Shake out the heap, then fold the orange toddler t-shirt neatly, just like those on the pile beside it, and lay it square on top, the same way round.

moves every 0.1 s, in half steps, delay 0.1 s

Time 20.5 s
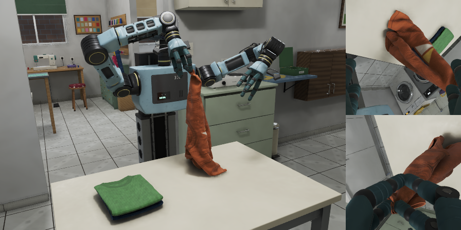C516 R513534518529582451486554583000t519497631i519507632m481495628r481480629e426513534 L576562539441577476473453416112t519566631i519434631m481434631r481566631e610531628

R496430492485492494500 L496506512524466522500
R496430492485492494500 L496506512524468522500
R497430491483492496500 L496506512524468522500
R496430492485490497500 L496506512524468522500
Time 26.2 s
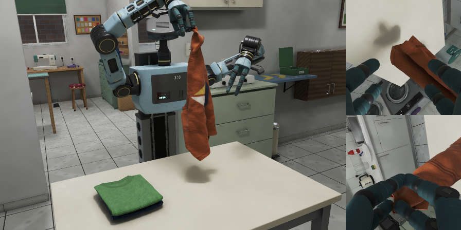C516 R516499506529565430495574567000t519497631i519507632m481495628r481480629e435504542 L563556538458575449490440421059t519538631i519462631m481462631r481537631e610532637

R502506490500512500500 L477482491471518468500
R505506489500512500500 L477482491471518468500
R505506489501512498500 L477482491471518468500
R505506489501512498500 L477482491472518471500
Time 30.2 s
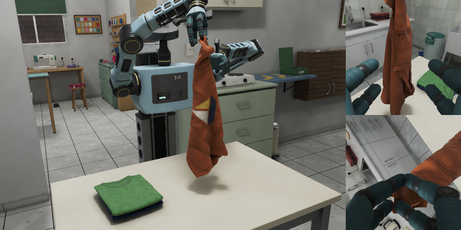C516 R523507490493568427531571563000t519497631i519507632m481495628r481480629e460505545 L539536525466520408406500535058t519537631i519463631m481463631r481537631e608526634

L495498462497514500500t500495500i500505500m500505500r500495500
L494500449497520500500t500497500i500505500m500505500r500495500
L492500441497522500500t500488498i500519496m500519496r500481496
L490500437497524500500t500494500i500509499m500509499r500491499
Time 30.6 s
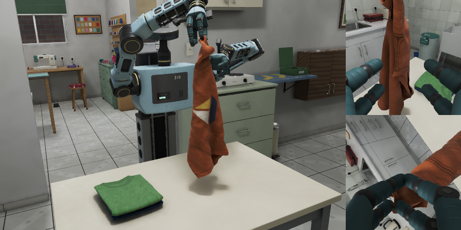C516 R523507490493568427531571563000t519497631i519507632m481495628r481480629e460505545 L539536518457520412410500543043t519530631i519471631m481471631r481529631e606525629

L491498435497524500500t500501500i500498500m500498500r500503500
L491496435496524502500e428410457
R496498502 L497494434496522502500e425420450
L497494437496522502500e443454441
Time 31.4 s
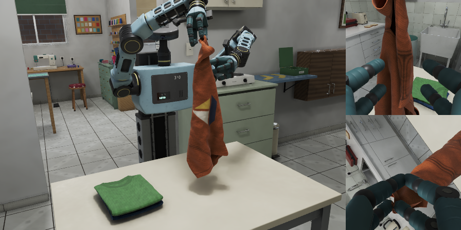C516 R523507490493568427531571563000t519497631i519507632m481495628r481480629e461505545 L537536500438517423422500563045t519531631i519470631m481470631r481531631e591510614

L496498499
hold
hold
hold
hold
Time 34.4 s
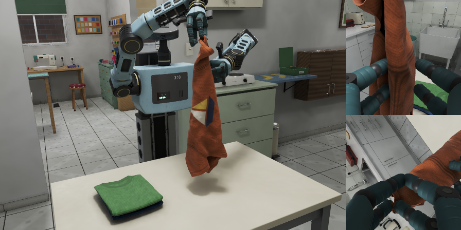C516 R523507490493568427531571563000t519497631i519507632m481495628r481480629e460505545 L529538492438517424423501563027t519522631i519478631m481479631r481522631e590513605

hold
L497500500t500495500i500506500m500506500
Lt500495500i500506500m500506500r500495500
Lt500495500i500506500m500506500r500495500
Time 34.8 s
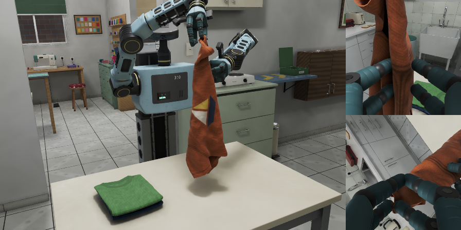C516 R523507490493568427531571563000t519497631i519507632m481495628r481480629e460505545 L529538492438517424423501563016t519516631i519484631m481484631r481517631e590513605

Lt500495500i500506500m500506500r500495500
Lt500495500i500506500m500506500r500495500
Lt500495500i500506500m500506500r500495500
Lt500495500i500506500m500506500r500495500
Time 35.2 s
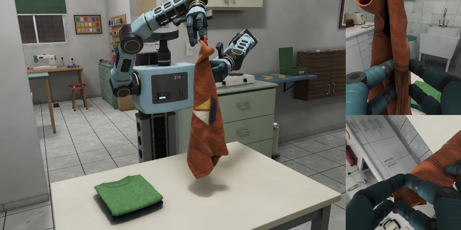C516 R523507490493568427531571563000t519497631i519507632m481495628r481480629e460505545 L529538492438517424423501563003t519510631i519491631m481491631r481511631e590513605

Lt500495500i500506500m500506500r500495500
Lt500494500i500506500m500506500r500495500
Lt500493499i500508499m500507499r500493499
Lt500498499i500503499r500492499
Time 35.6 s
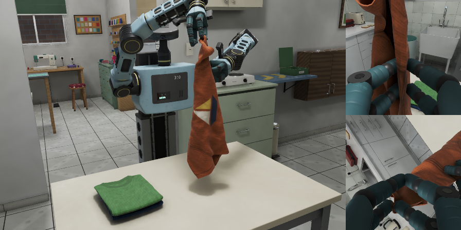C516 R523507490493568427531571563000t519497631i519507632m481495628r481480629e460505545 L529538492438517424423501563001t519509633i519492633m481493633r481510633e590513605

Lt500492496i500511495m500510495r500491496
Lt500481490i500527485m500526485r500475486
Lt500472483i500539472m500538471r500463473
Lt500468479i500543465m500543465r500458467
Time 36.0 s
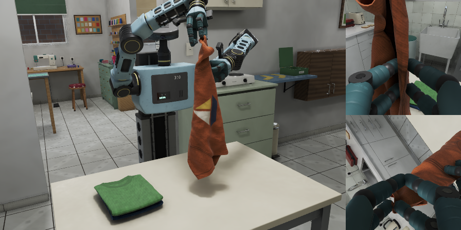C516 R523507490493568427531571563000t519497631i519507632m481495628r481480629e460505545 L529538492438517424423501563000t519509633i519493633m481494633r481509633e590513605

hold
hold
hold
L497498500
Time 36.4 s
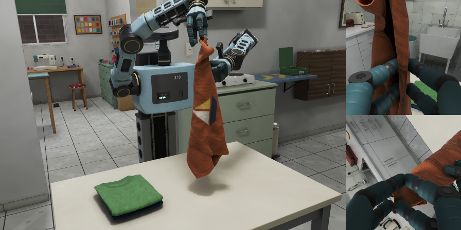C516 R523507490493568427531571563000t519497631i519507632m481495628r481480629e460505545 L529538492438517424422501563000t519509633i519493633m481494633r481509633e590513605

hold
hold
L497500500
hold
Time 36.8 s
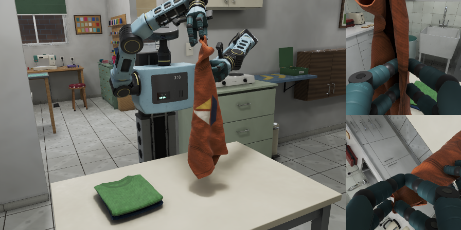C516 R523507490493568427531571563000t519497631i519507632m481495628r481480629e460505545 L529538492438517424423501563000t519509633i519493633m481494633r481509633e590513605

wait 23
Rt500521486i500467476m500478482r500529486
Rt500498496i500492492m500504497r500511496
Rt500478500i500519499m500531503r500492501
Rt500473500i500527500m500538503r500486502
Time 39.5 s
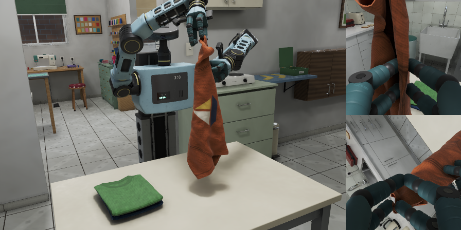C516 R523507490493568427531571563000t519492630i519507629m481502628r481482629e460505545 L529538492438517424422501563000t519509633i519493633m481494633r481509633e590513604

Rt500476501m500537502r500482502
Rt500487500m500519501r500490501
Rm500506500
Rt500498500
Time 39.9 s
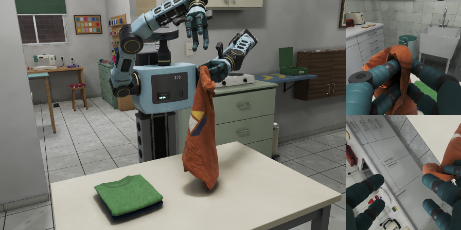C516 R523507490493568427531571563048t519468631i519532631m481535631r481467631e460505545 L529538492438517424422501563000t519509633i519493633m481494633r481509633e590513604

hold
Rm500499500
hold
hold
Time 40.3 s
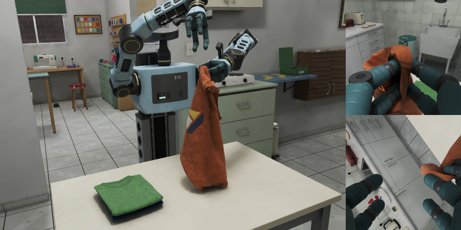C516 R523507490493568427531571563049t519467631i519533631m481534631r481467631e460505545 L529538492438517424422501563000t519509633i519493633m481494633r481509633e590513604

hold
hold
R496498502
R493496500
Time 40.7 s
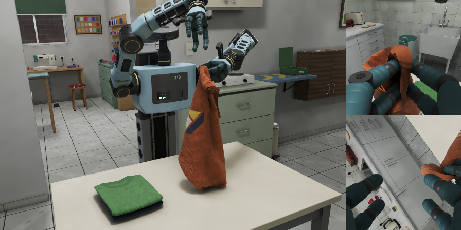C516 R523507490493568427531571563049t519467631i519533631m481534631r481467631e460505545 L529538492438517424423501563000t519509633i519493633m481494633r481509633e590513604

R490494500
R486492500
R484490499
R484488499
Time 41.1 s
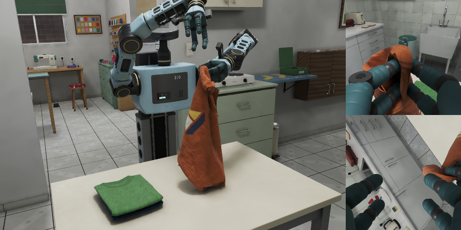C516 R521506489493568427531571563049t519467631i519533631m481534631r481467631e459505545 L529538492438517424423501563000t519509633i519493633m481494633r481509633e590513604

R485490497
R487492498
R490494500
hold
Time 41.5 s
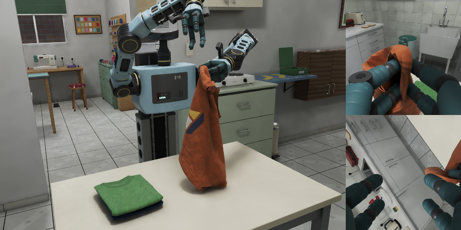C516 R519505489493568427531571563049t519467631i519533631m481534631r481467631e458504545 L529538492438517424422501563000t519509633i519493633m481494633r481509633e590513604

R496498502
hold
hold
hold
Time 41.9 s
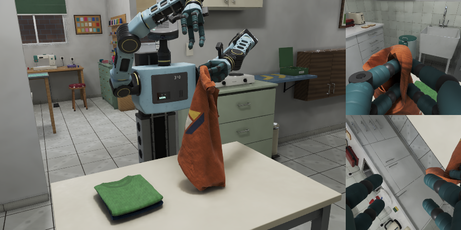C516 R519505489493568427531571563049t519467631i519533631m481534631r481467631e458504545 L529538492438517424422501563000t519509633i519493633m481494633r481509633e590513604

hold
hold
hold
hold
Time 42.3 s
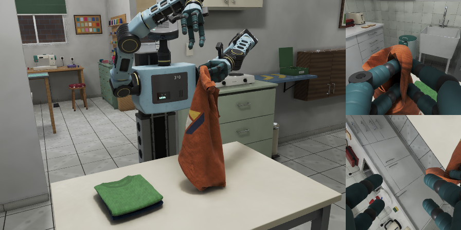C516 R519505489493568427531571563049t519467631i519533631m481534631r481467631e458504545 L529538492438517424422501563000t519509633i519493633m481494633r481509633e590513604

hold
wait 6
R485498497501496496500 L504498508499494502500
R473498493500492490500 L512498514499484502500
R453498487499484484500 L523498523499474502500
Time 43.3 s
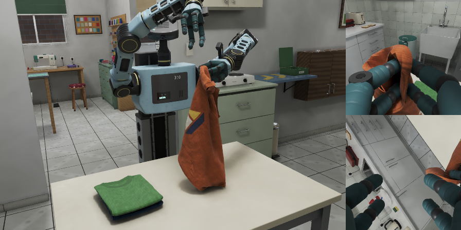C516 R519505488494568427531570564049t519467631i519533631m481534631r481467631e455504544 L529538492439517423422500562000t519509633i519493633m481494633r481509633e592515605

R438498484499478480500 L531498529499464502500
R431498484500474476500 L538496533497458500500
R431500484501472474500 L545492534497454500500
R438500488501472474500 L546488532496452499500r500458467
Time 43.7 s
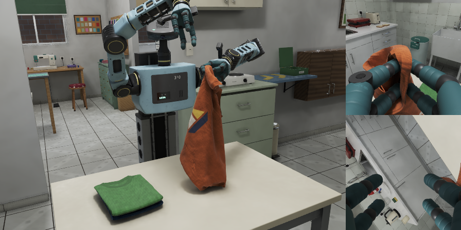C516 R510504486510568427531568567049t519467631i519533631m481534631r481467631e437506539 L534538496454516413411500546000t518509633i519493633m481494633r481509633e604531607

R443500494501474474500 L539484532496452502500
R453502501501476474500 L530484531500456507500
R464504506504476473500 L527482528505460513500
R470512508505478472500 L523480526511462520500
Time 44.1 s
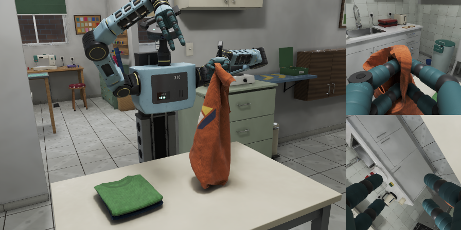C516 R502505485530565430531563571049t519467631i519533631m481534631r481467631e422513535 L541536501477515404403499523000t518508632i519493633m481494633r481509633e606535609

R473522511508478471500 L522476525514466525500
R475534512508478471500 L518472527517466529500e486466502
R475542514509480472500e426558497 L517466529518468530500
R477550516509480472500 L515462530518468530500
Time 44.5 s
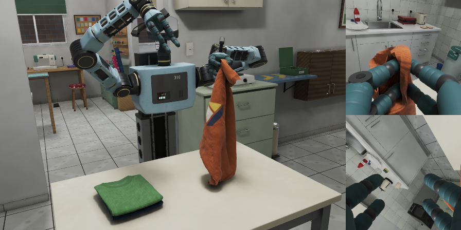C516 R498508486548561437531555577049t519467631i519533631m481534631r481467631e410521534 L545532504493520402401484504000t518508632i519493633m481494633r481509633e605530609

R477556518511480471500 L514460529518468530500
R477562518509478470500 L512460528518468530500
R479564520509478470500 L512460525518468530500
R480564518508480471500 L510462524518468530500
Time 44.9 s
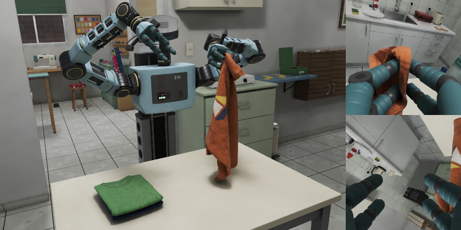C516 R495517489564555446531547583049t519467631i519533631m481534631r481467631e398533535 L548527509506530405406469484000t518508632i519493633m481494633r481509633e602525609

R482564519509480472500 L508462523518468530500
R485560519509480472500 L507464522518468530500
R486556520509480472500 L503468519518468530500
R489550519510482475500 L501472516513468531500
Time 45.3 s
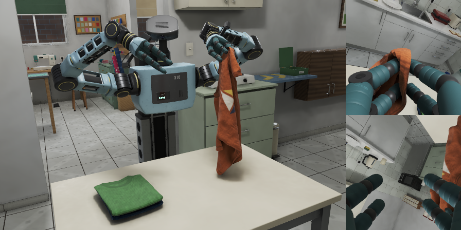C516 R493527491577546456528538588049t519467631i519533631m481534631r481467631e389544540 L549521512516542410417457465000t518508632i519493633m481494633r481509633e597520607

R490546518510484478500 L501476516510468531500
R493544517511486481500 L501478513506468533500
R496544519511486484500 L501476513504468532500
R498544520511486484500 L501478513504468532500
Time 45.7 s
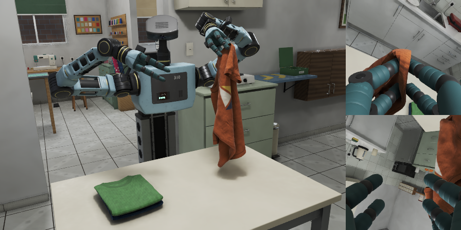C516 R491535494586538465524530592050t519467631i519533631m481534631r481467631e384550544 L550518514523550416433446449000t518508632i519493633m481494633r481509633e593516604

R500542522511486484500 L501478513504468532500
R502542521511486484500 L501480513503468534500
R504540522511486484500 L502478511503466534500
R507540522511488484500 L502480511503466534500
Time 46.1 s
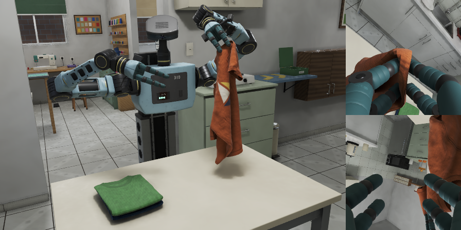C516 R491542497591531474520522596050t519467631i519533631m481534631r481467631e381554548 L550515515527557422454437438000t518508632i519493633m481494633r481509633e589513602

R508540523510488485500 L502480511504466532500
R510540524512488486500 L500482510504468532500
R512540525510486485500 L500482510504468532500
R513538526511486484500 L500484510503468534500
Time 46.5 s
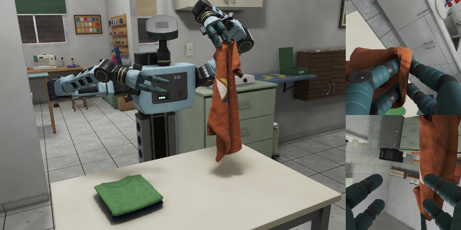C516 R493548500595525482515515598050t519467631i519533631m481534631r481467631e379556551 L550512517530564429478432430000t518508632i519493633m481494633r481509633e584511600

R516538526511486484500 L501484508503466534500
R518538527511488484500 L501486508503468534500
R519536525510488485500 L500486507503468534500
R521536526510488485500 L501488508503468534500
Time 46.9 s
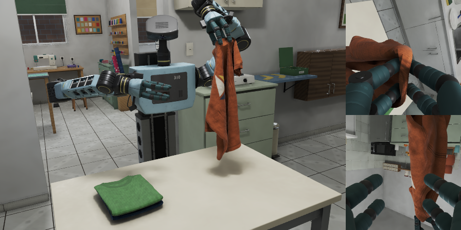C516 R495554504598517490508508599050t519467631i519533631m481534631r481467631e379558552 L550510518529571436503432427000t518508632i519493633m481494633r481509633e581510599

R521536526510488485500 L500488507503468531500
R520530524509490487500 L501492506503472527500
R516524519508492489500 L501494506502478521500
R510514514505494493500 L502496504502486514500
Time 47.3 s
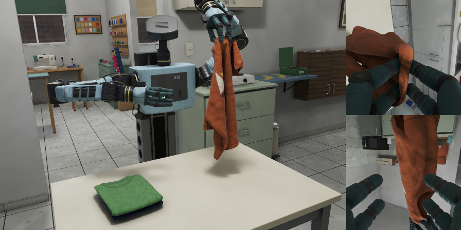C516 R498560508600509497503502600050t519467631i519533631m481534631r481467631e379558551 L550508518527577442527436428000t518508632i519493633m481494633r481509633e578509597

R506506509
hold
hold
hold
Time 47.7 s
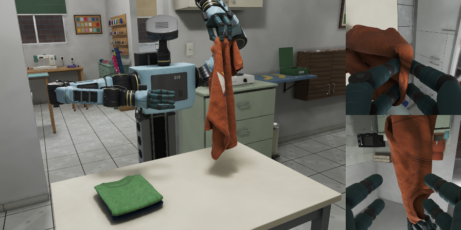C516 R499561509600507499501500600050t519467631i519533631m481534631r481467631e380558550 L550508518526579444533438428000t518508632i519493633m481494633r481509633e577508596

hold
hold
R504498505 L504498505
R505498506 L504498505499500502500
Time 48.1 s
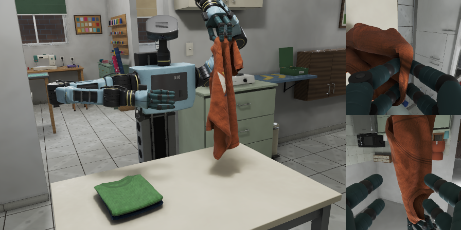C516 R499561509600507499501500600050t519467631i519533631m481534631r481467631e380558550 L550508518526579444533438428000t518508632i519493633m481494633r481509633e577508597

hold
hold
hold
hold
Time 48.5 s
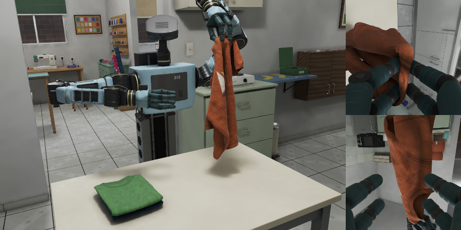C516 R500561509600507499501500600050t519467631i519533631m481534631r481467631e380558550 L550508518526579444533438429000t518508632i519493633m481494633r481509633e577509597

hold
hold
hold
hold
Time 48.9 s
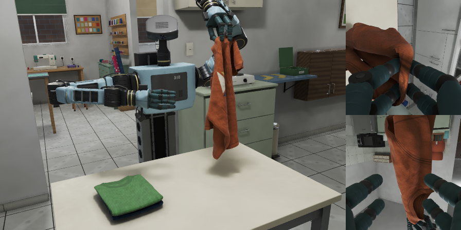C516 R500561509600507499501500600050t519467631i519533631m481534631r481467631e380558550 L550508518526579444533438429000t518508632i519493633m481494633r481509633e577509597

hold
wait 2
R502500504 L500502503499494502500
R502502504 L499504502498488503500
R502504504 L496506502498478506500e486492500
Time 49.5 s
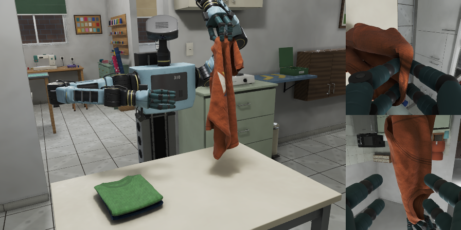C516 R500561509600507499501500600050t519467631i519533631m481534631r481467631e380558550 L550508518526579444534438429000t518508632i519493633m481494633r481509633e577509597

R500506503500502500500 L494508501496470509500
R500506503 L493508500495466511500e473482503
R499506504501504498500 L494510498495464511500e472484502
R501506506 L494510498496464512500
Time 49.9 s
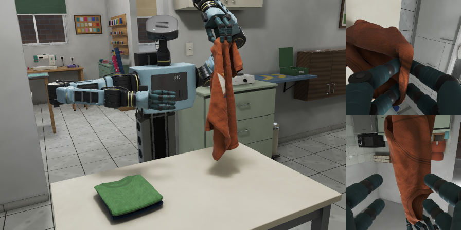C516 R500562509600507498502500600050t519467631i519533631m481534631r481467631e380558550 L549510518531579447547439437000t518508632i519493633m481494633r481509633e574506597

R501506506500504497500 L494508498496464512500
R502506504 L494510498496462512500e469490493
R502506504 L494510498495462511500e466488496
R502508504500502500500 L494510498495462511500e465490495
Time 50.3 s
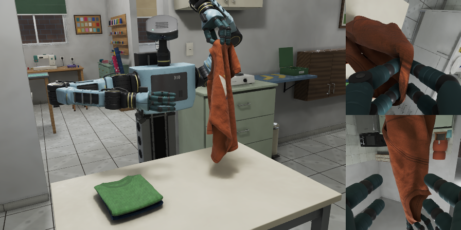C516 R500563509600506496504500600050t519467631i519533631m481534631r481467631e379559551 L548511517536580452563441449000t517508632i519493633m481494633r481509633e569505596

R501508506500504500500 L494510498495464511500
R502508504 L494510498495464511500
R500506503 L494510498495464511500e466496486
R500506503498502499500 L494510498495462511500e461494490
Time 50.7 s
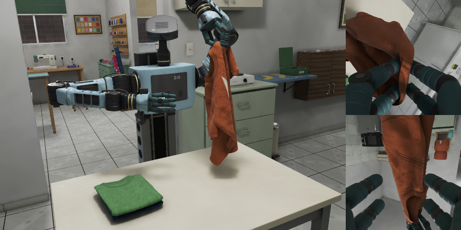C516 R500565510600506495505500600050t519467631i519533631m481534631r481467631e379559551 L547513516540581458575444464000t517508632i519493633m481494633r481509633e564504595

R501506506498502499500 L494510498495462511500e461496490
R501506506500504497500 L494508498495462511500
R501506506 L494508498495464511500
R502506504 L494510498496464512500
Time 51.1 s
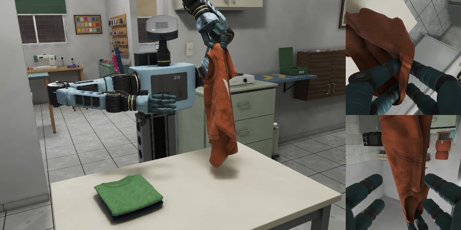C516 R500566510600505493507500600050t519467631i519533631m481534631r481467631e379559551 L546515516543583465584449482000t517508632i519493633m481494633r481509633e558504593

R500508503500502500500 L495510497496464512500
R500508503500504500500 L494510498495464511500
R500508503 L494510498496464509500
L496508499497468508500
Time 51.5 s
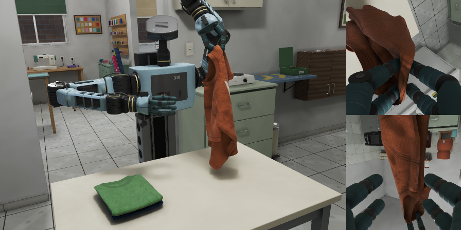C516 R500567510600504492508500600050t519467631i519533631m481534631r481467631e379559552 L545517515544585472589454500000t517508632i519493633m481494633r481509633e553506590

R502504504498502499500 L497506500497474508500
L499504502
hold
R501498506500500500500
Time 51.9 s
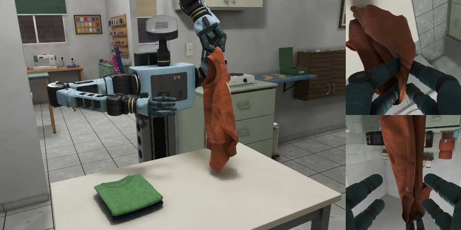C516 R500568510600504491509500600050t519467631i519533631m481534631r481467631e379560552 L544518514544586477590457513000t517508632i519493633m481494633r481509633e550507588

hold
R500498503
hold
hold
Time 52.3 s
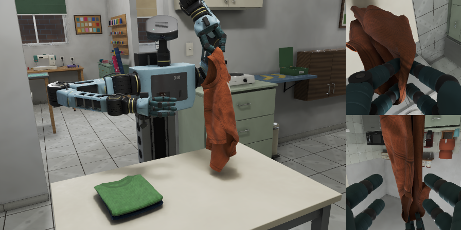C516 R500568510600504491509500600050t519467631i519533631m481534631r481467631e379560552 L544518514544586477590458513000t517508632i519493633m481494633r481509633e550507588

hold
hold
hold
hold
